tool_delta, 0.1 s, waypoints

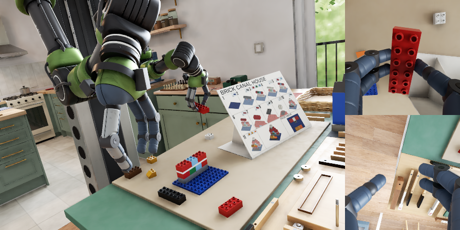R -85 151 375, 0 100 0, 41 0 91, 45, tips 0 -32 145, 12 30 146, -12 31 146. L 70 248 1028, -10 98 14, 82 1 57, 25, tips 0 21 144, 12 -21 147, -12 -21 146. Base. Camera 467, -4 25 97, 99 17 0

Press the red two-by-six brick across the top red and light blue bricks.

R500501500500500499499t500500499m500500500 L483433504498490543486t500476489i500522491m500519493 B500500500
